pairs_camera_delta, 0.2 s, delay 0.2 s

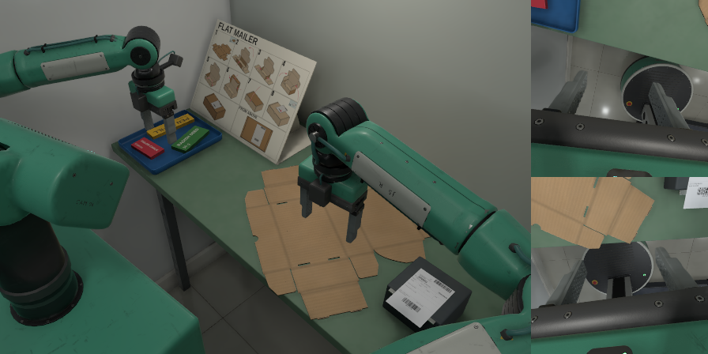R 114 81 837, 3 76 64, 76 41 -51, 87. L -249 -109 1094, 3 77 64, 73 42 -54, 78. Base. Camera 826, -3 -76 -65

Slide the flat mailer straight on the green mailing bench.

R: position x=+1 y=+1 z=+1 grip=-41 | L: position x=+95 y=+6 z=+16 rotation rx=-1.1 ry=+7.9 rz=+5.8 grip=-32 | base forward=+0 left=+0 turn_left=+0.0
